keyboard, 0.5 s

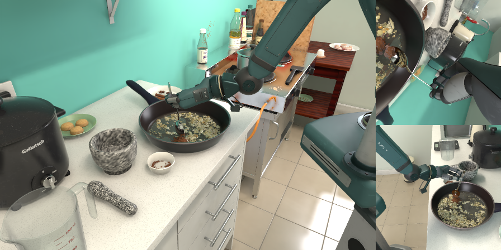R -46 371 763, -61 29 74, -75 9 -66, 0, tips 15 42 124, 24 53 125, 7 54 125. Camera 530, 0 53 85, 100 0 0

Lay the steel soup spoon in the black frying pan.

> d17 f14 w24 k13 e7 j7
